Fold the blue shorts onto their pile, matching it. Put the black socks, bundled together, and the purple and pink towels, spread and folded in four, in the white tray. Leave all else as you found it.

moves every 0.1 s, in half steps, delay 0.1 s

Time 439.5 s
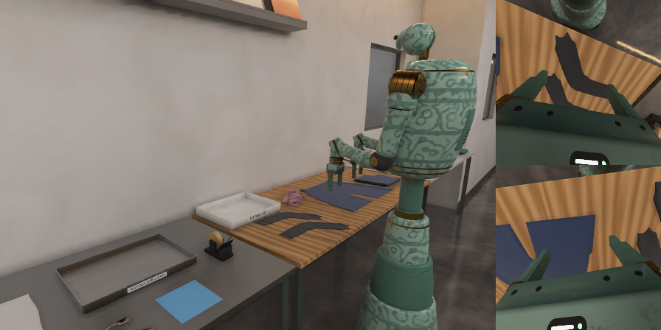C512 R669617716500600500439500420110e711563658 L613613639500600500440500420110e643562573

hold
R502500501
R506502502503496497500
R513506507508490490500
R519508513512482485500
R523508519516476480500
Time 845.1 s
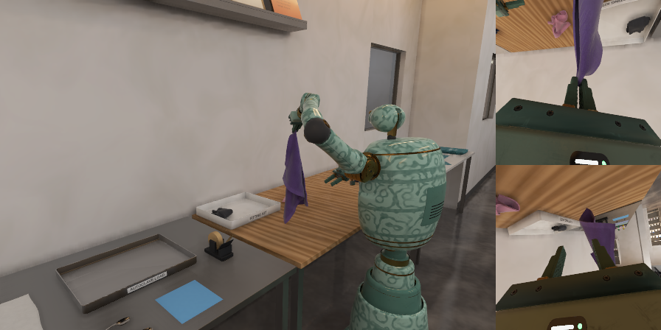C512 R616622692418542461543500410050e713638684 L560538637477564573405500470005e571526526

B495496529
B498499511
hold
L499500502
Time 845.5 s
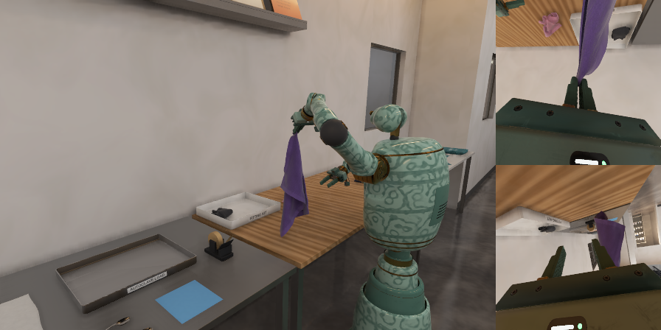C512 R611622687421542455549500413050e709638685 L559538627472564571407500463005e576526520

hold
hold
hold
hold
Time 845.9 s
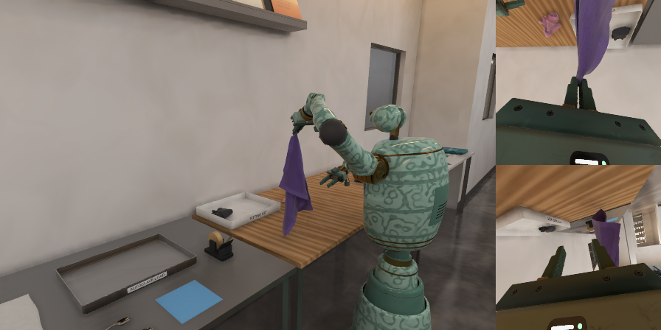C512 R611622687421542455549500413050e709638685 L559538628472564571407500464005e576526520

hold
hold
hold
hold
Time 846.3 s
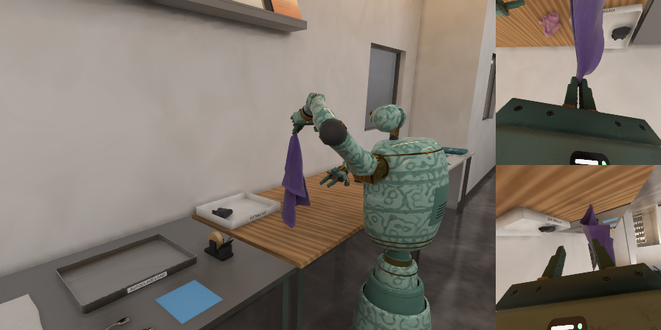C512 R611623687421542455549500413050e709638685 L559538628472564571407500464005e576526520

hold
hold
hold
hold
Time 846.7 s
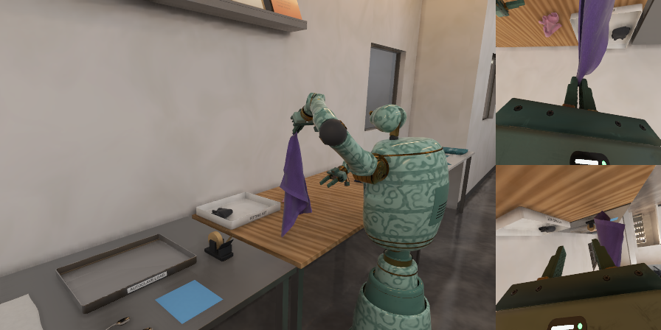C512 R611623687421542455549500413050e709638685 L559538628472564571407500464005e576526520

hold
hold
hold
hold
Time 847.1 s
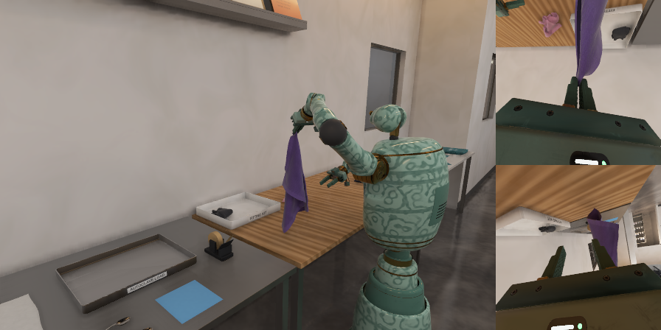C512 R611623687421542455549500413050e709638685 L559538628472564571407500464005e576526520

hold
hold
hold
hold
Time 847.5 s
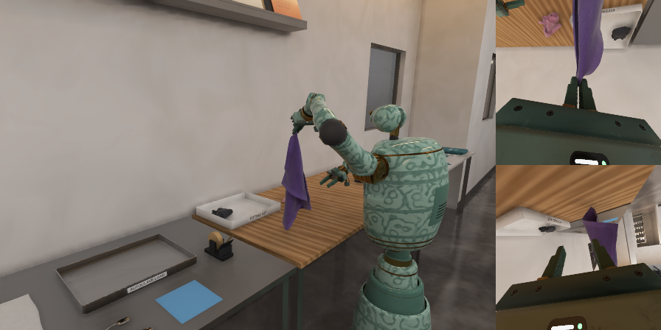C512 R611623687421542455549500413050e709638685 L559538628472564571407500464005e576526520

hold
hold
hold
hold
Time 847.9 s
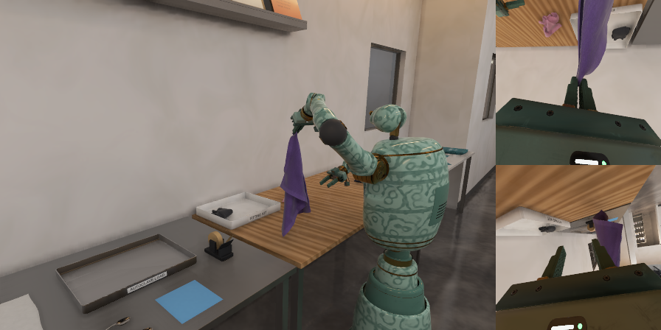C512 R611623687421542455549500413050e709638685 L559538628472564571407500464005e576526520

hold
hold
hold
hold
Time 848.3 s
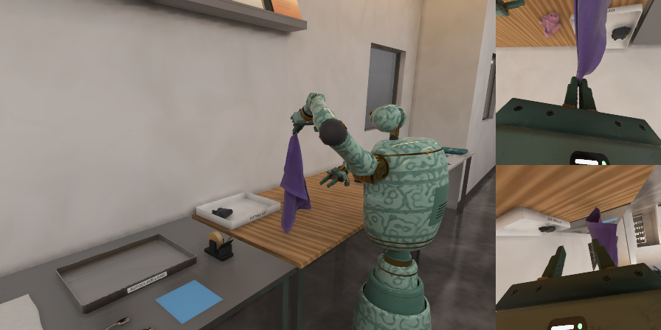C512 R611623687421542455549500413050e709638685 L559538628472564571407500464005e576526520

hold
hold
hold
hold
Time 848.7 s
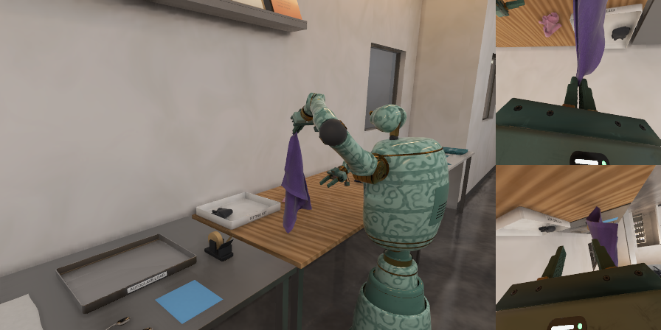C512 R611623687421542455549500413050e709638685 L559538628472564571407500464005e576526520

hold
hold
hold
hold
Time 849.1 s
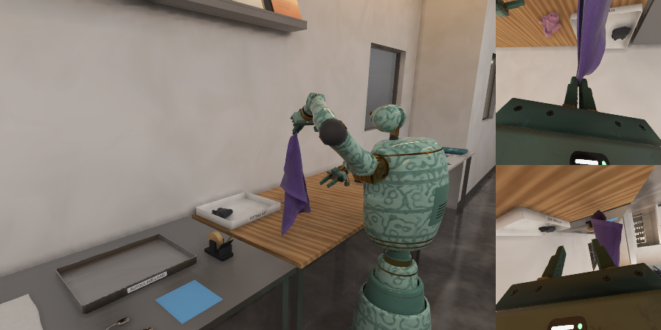C512 R611623687421542455549500413050e709638685 L559538628472564571407500464005e576526520

hold
hold
hold
hold
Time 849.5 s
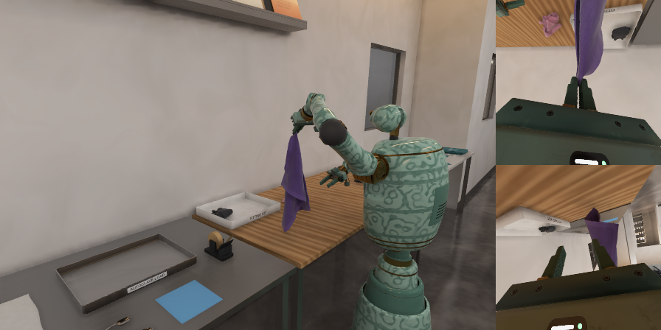C512 R611623687421542455549500413050e709638685 L559538628472564571407500464005e576526520

hold
hold
hold
hold
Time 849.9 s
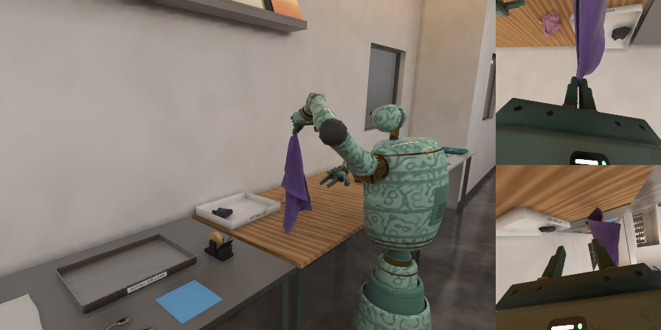C512 R611623687421542455549500413050e709638685 L559538628472564571407500464005e576526520

hold
hold
hold
hold
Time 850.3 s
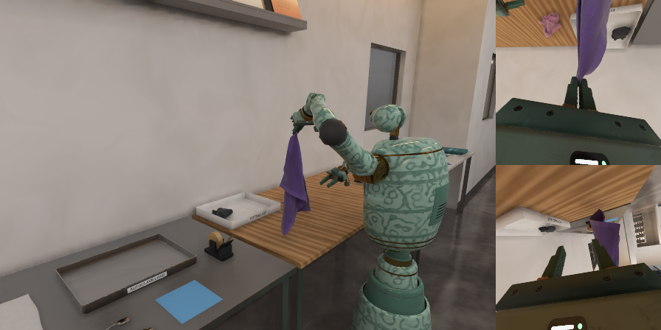C512 R611623687421542455549500413050e709638685 L559538628472564571407500464005e576526520

hold
hold
hold
hold
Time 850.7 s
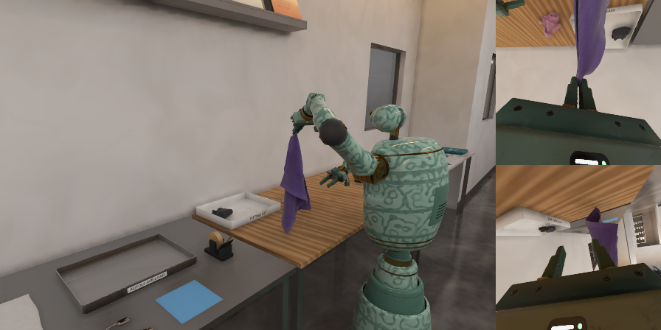C512 R611623687421542455549500413050e709638685 L559538628472564571407500464005e576526520

hold
hold
hold
hold
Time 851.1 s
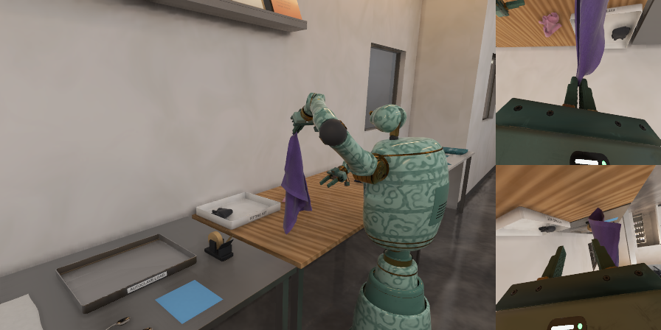C512 R611623687421542455549500413050e709638685 L559538628472564571407500464005e576526520

hold
hold
hold
hold
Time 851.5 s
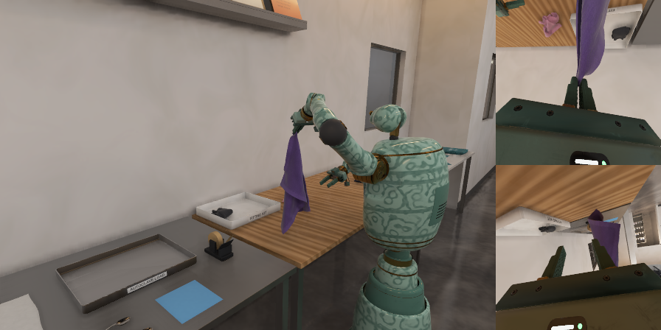C512 R611623687421542455549500413050e709638685 L559538628472564571407500464005e576526520

hold
hold
R501500498500502500500 L501500504501496498500
R501500496499504502500 L499500508503492499500
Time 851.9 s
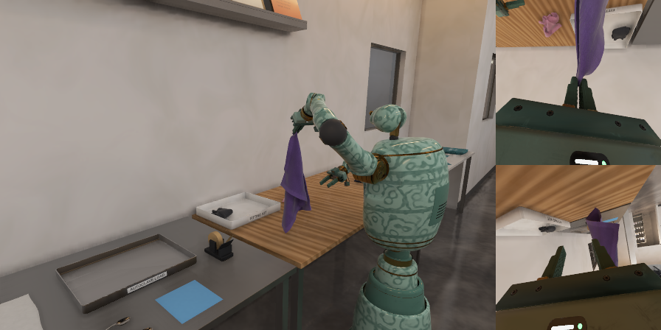C512 R611623687421542456549500413050e710638685 L559538628472564571407500463005e576525521

R503502492499506504500 L498500512503486497500
R501504490499508504500 L497498516504482495500
R501504490499508502500 L496500518504482495500
R501502490499508502500 L495500520504480495500
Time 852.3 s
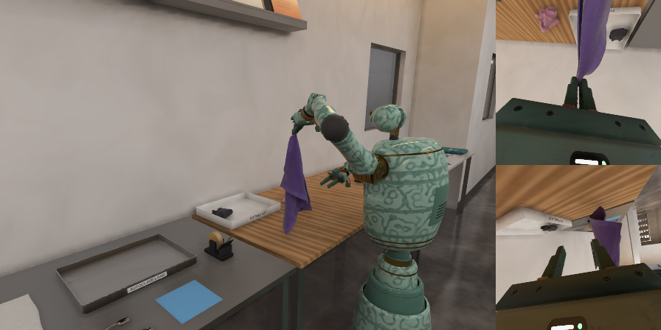C512 R611623685418540459545500410050e711641680 L558538631466564569412504453005e579520523

R501504490499510504500 L496500518504480495500
R503502491499510504500 L496500518506482496500
R503502491499508504500 L496500518506482496500
R501504490499508504500 L497502516504480495500
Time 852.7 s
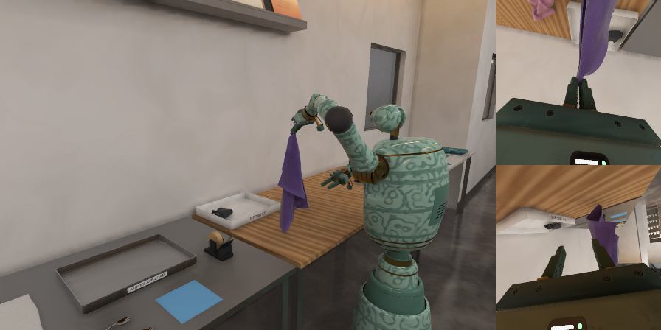C512 R612624683414538465538501408050e713643674 L557538636459563566420509441005e584513528

R501504490501508503500 L496502518504480495500e508478526
R501502490501508503500 L496500518504482495500e495488526
R501504490499510504500 L497500516505482493500e494490528
R501504490499510504500 L497500516504482495500e496490528
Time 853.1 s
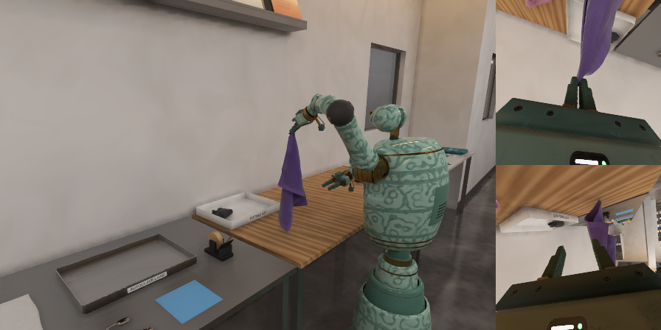C512 R612625681411536471532501405050e714645667 L556539640452563561430514430005e584509534

R503504491499508504500 L496500518504482495500e496490530
R503502491499508504500 L498500518506482496500e496490530
R501502490499508502500 L496502518506482496500e496492530
R501504490499508502500 L497502516504480495500e495492532
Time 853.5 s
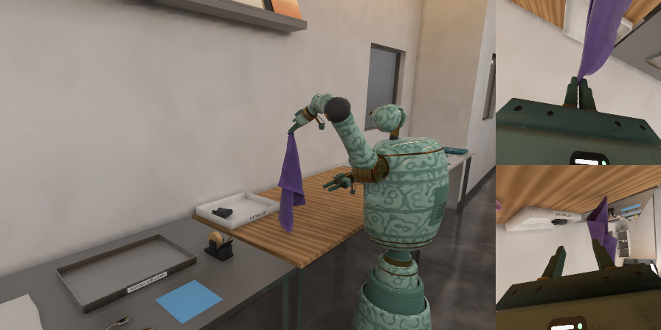C512 R612626679409533476525501403050e715647659 L555539644447563556441520422005e583507541

R501504490499508504500 L497500516504480495500e494494534
R503504491499510504500 L498500518504482495500e495494532
R503502491499510504500 L498500518506482496500e495496532
R503502491499508502500 L497502516504482495500e494498534
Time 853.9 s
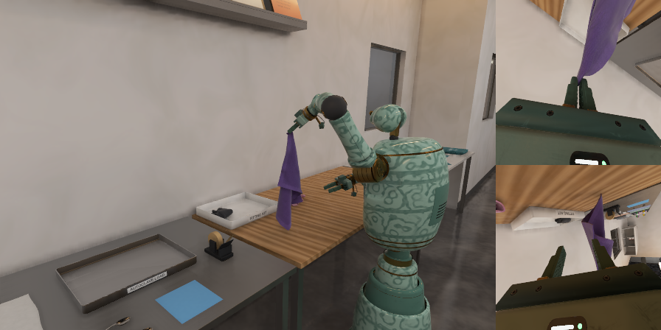C512 R613627677406531483518501402050e716648651 L554540648441564550454525414005e582506549

R501504490499508502500 L497502516504482495500e490500535
R501504490499508504500 L498500518504482495500e481506536
R503502491499508504500 L497500516506480496500e471516539
R503504491499508504500 L497502516506480496500e465524541
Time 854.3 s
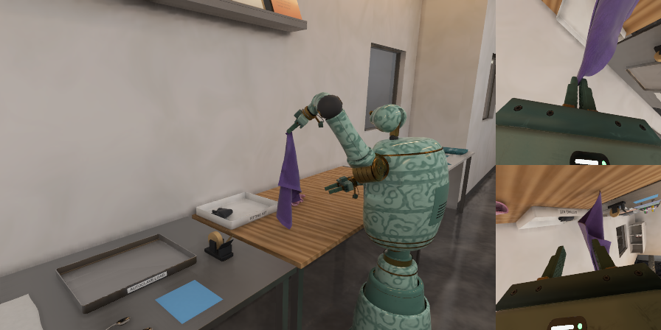C512 R613628675405529488512500401050e716648643 L554540652437565543468529410005e578507557

R501504490499510504500 L498502518504482495500e461530545
R503502491499510502500 L498502518504484495500e457536549
R503502492501506503500 L498502512503486497500e465536541
R501502496499504502500e509500493 L497500508503490499500e474530531
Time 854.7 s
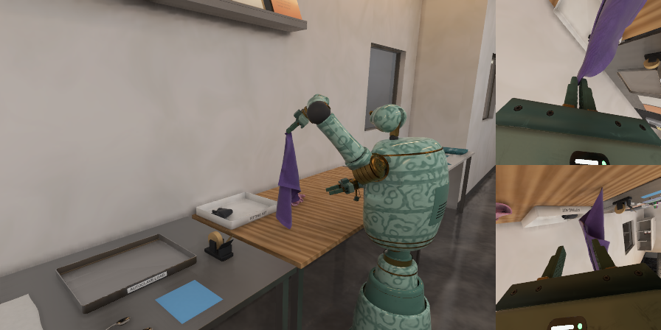C512 R614629673404527495506500400050e717647635 L553541655435567536482533407005e570515567

R501500498 Le486516516
L502498501500498500500
hold
hold
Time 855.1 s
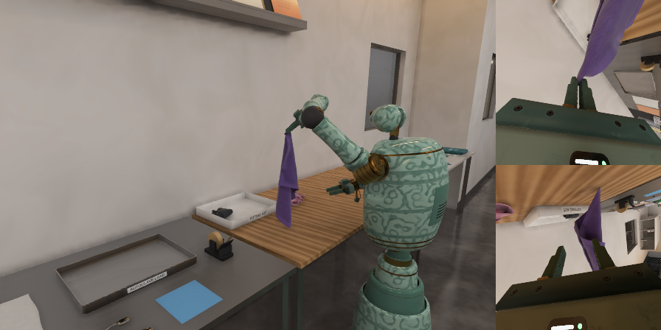C512 R614629672404526496504500400050e718647635 L553541656434567534486533407005e568516569

L500500500500500500495
hold
hold
hold
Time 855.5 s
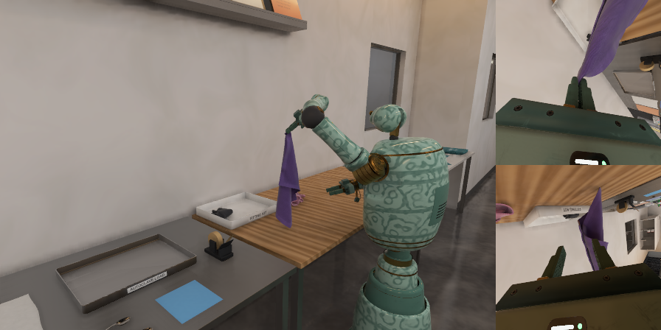C512 R614629672404526496504500400050e718647635 L553541656434567534486533407004e568516569

hold
hold
hold
hold
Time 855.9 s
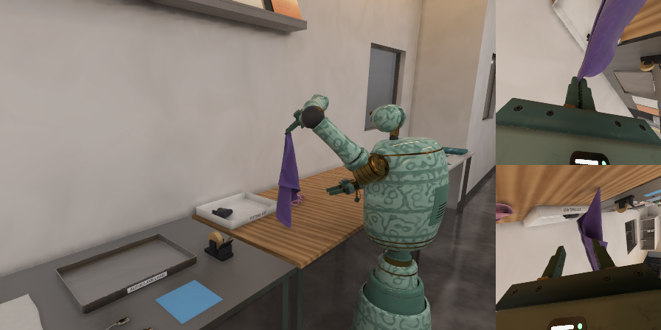C512 R614629672404526496504500400050e718647635 L553541656434567534486533407004e568516569

hold
hold
hold
hold
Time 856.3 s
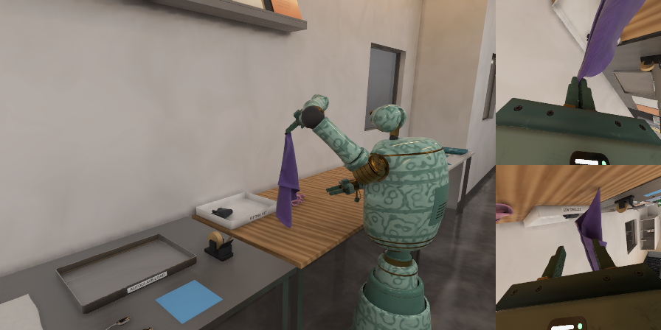C512 R614629672404526496504500400050e718647635 L553541656434567534486533407004e568516569

hold
hold
hold
hold
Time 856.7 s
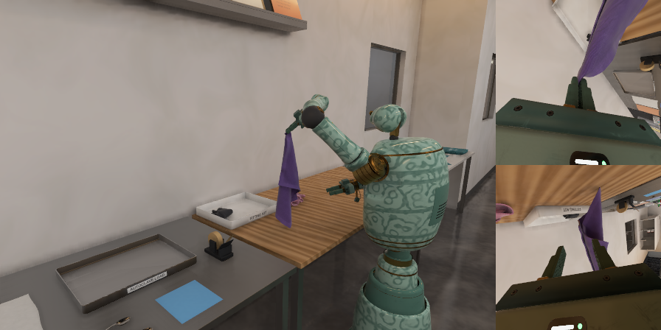C512 R614629672404526496504500400050e718647635 L553541656434567534486533407004e568516569

hold
hold
hold
hold
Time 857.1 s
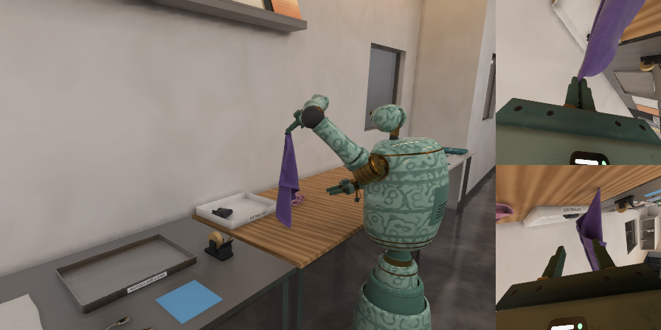C512 R614629672404526496504500400050e718647635 L553541656434567534486533407004e568516569

hold
hold
hold
hold
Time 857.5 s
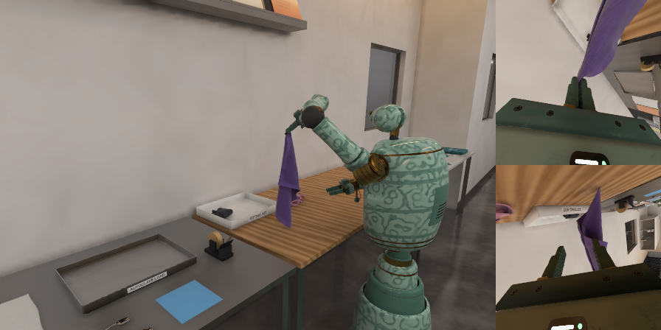C512 R614629672404526496504500400050e718647635 L553541656434567534486533407004e568516569

hold
R486500497502500501497
R470502496501500503494e482502509
R453502494e473504516
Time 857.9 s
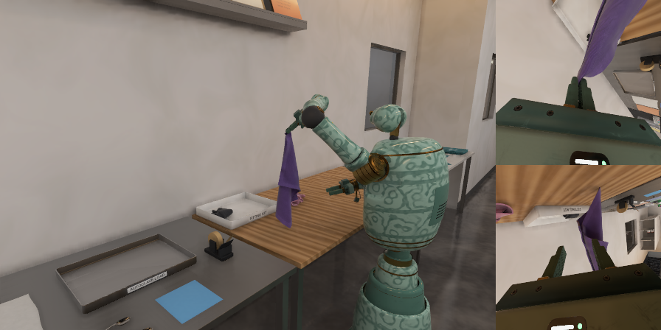C512 R611629672403526496504500400044e716647636 L553541656434567534486533407004e568516569

R441504492499502502497e469504523
R437504493499502504500e464502523
R439504493501502504500e465502526
R451502493e473500522
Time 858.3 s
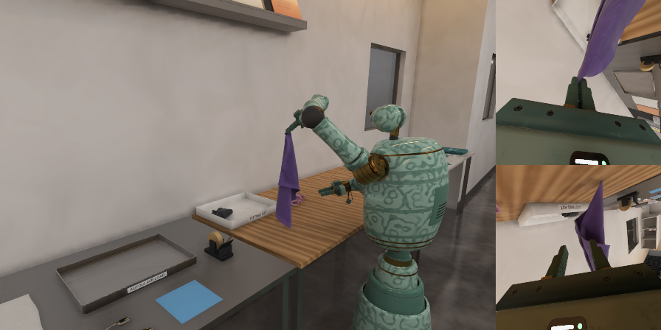C512 R598630671403523497503500400041e708648641 L553541656434567534486533407004e568516569

R468502495e483500517
R484500497e492500512
hold
hold
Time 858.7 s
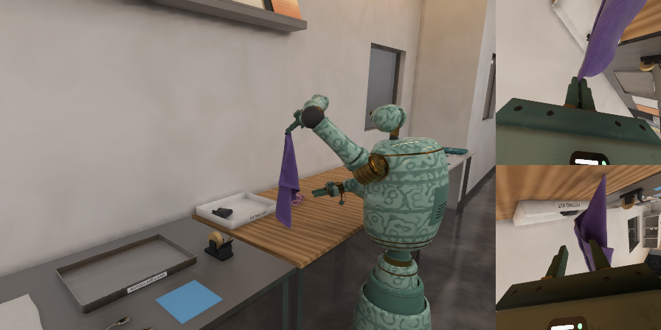C512 R592631670403523497503500400041e706648644 L553541656434567534486533407004e568516569

hold
hold
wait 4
R494500500
R483502500499500502497
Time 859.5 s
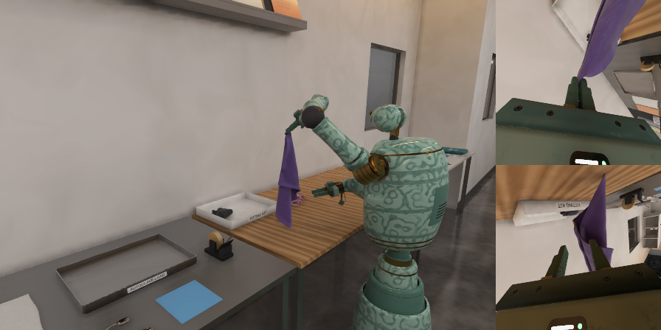C512 R592631670403523497503500400041e705648644 L553541656434567534486533407004e568516569

R472504501e483498517
R466506501500500500500e481498529
R465506503e475498523
R466506501
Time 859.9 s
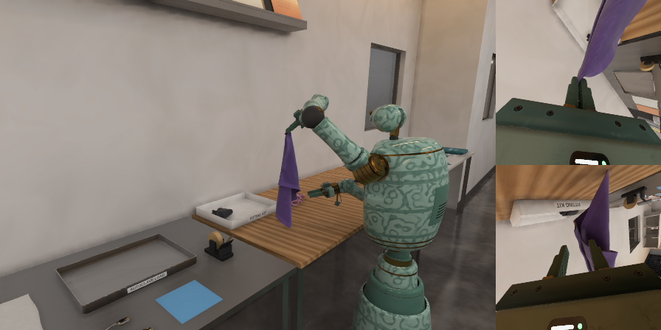C512 R584632670403522497503500400038e701647648 L553541656434567534486533407004e568516569

R472504501
R483500500
R494500500
R498500499
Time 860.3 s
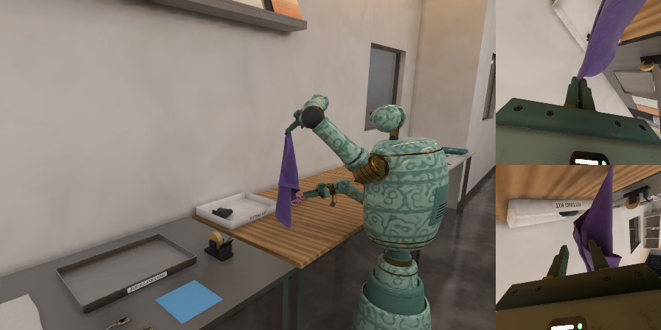C512 R580633671403522497503500400038e697647649 L553541656434567534486533407004e568516569

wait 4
R502498501
hold
hold
hold
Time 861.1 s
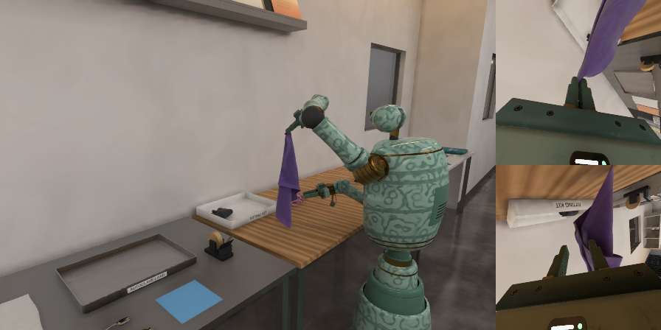C512 R580633671403522497503500400038e697647649 L553541656434567534486533407004e568516569

R491500501500500500497
R480502502
R470504500e479494516
R462506499500500500496e475492527
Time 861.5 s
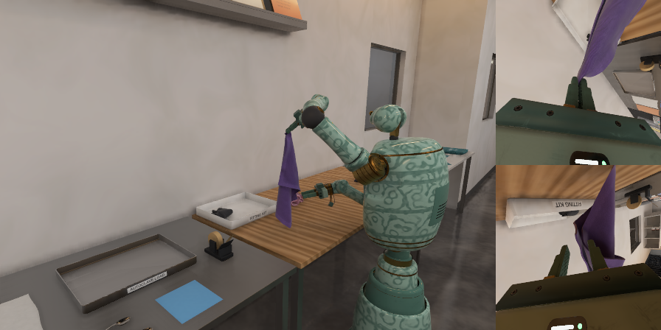C512 R576634671403522497503500400035e694646651 L553541656434567534486533407004e568516569

R460506501e471490522
R461506501
R468504499
R479502499
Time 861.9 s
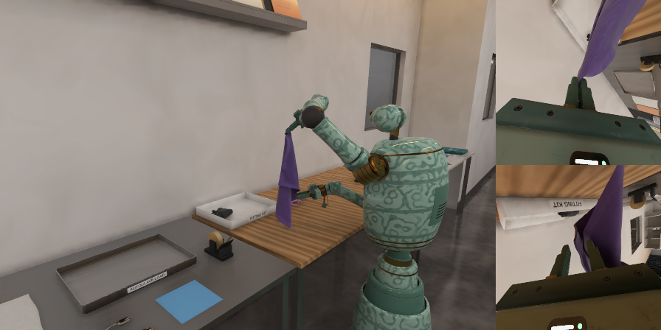C512 R567635671403522497503500400031e687644654 L553541656434567534486533407004e568516569

R491500501
hold
hold
R501498498500500500486
hold
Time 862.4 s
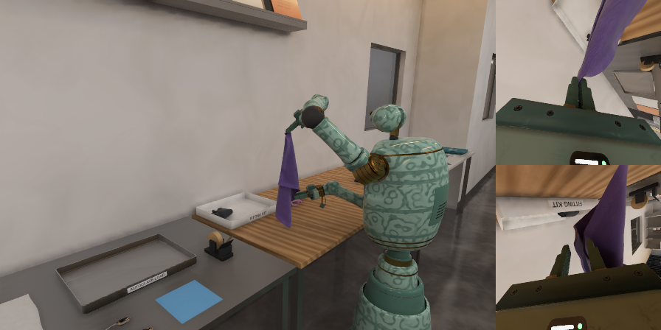C512 R566636671403522497503500400031e686643654 L553541656434567534486533407004e568516569

hold
hold
R502498501500500500483
hold
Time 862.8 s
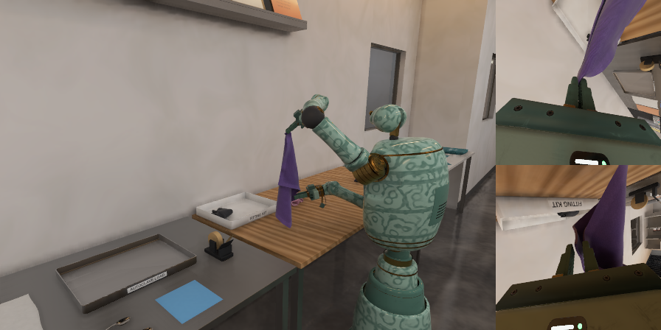C512 R566635671403522497503500400005e686643654 L553541656434567534486533407004e568516569

hold
hold
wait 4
R508492503501498496500 L500502494498502499500
R520486505503496492500 L500506489498504499500
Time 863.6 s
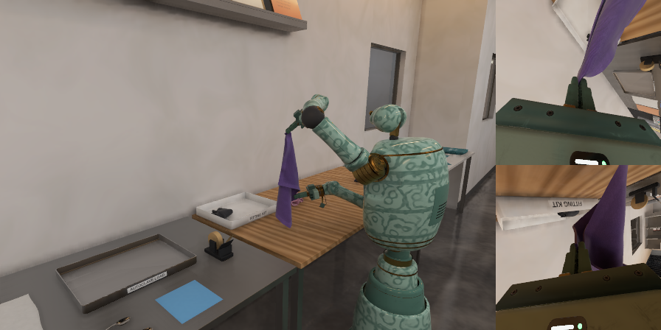C512 R566635672403523497503500400003e686643655 L552541656434567534485533407004e568517568

R530478506502494488500 L500512483497506497500
R537472509502494484500 L498516476495508496500
R539472510504492482500 L499518474492508497500
R539470510503492484500 L499518474492508497500
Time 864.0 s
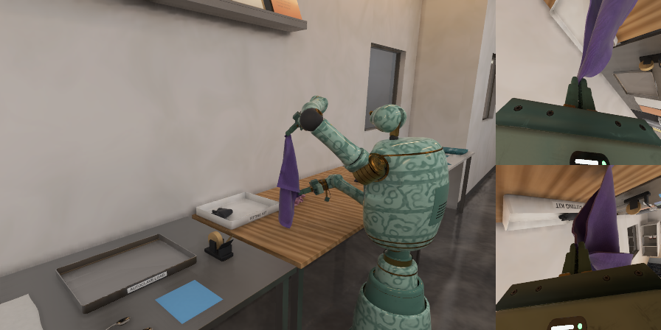C512 R574629673406534493508502400003e688643659 L552545651437570535480530407004e565519563

R541470510502492484500 L500518475492508497500e485520478
R540472508502490482500 L502520475492508497500
R540474506504490482500 L502520475492508497500
R540472506504492482500 L503518473492510497500
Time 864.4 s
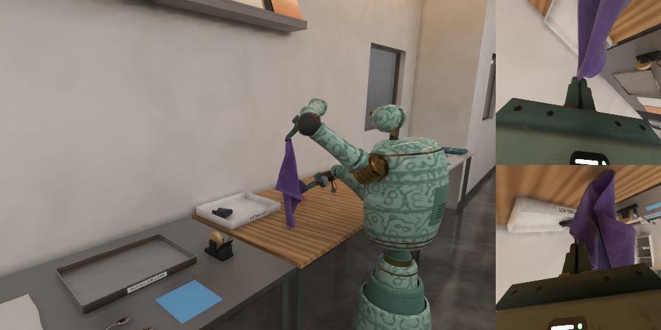C512 R583623675412546488514502401003e687641667 L552549646441573536475525407004e562523558

R540472506502492482500 L503518473492510497500
R538472505502490482500e488480540 L503520473494508498500
R539474503502490482500 L505520474492508497500
R538474501502492482500 L507520475492510497500
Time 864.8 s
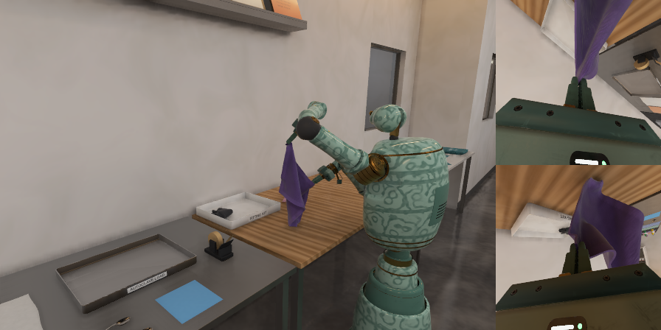C512 R592617677420557484520502402003e685637676 L552554640445575536469521407004e561526553

R538474501504492482500 L507520475492510497500
R538476501502490482500 L507522475492508497500
R539476499502490482500 L509522475492508497500e490522480
R539476499504490482500 L511520474492510497500
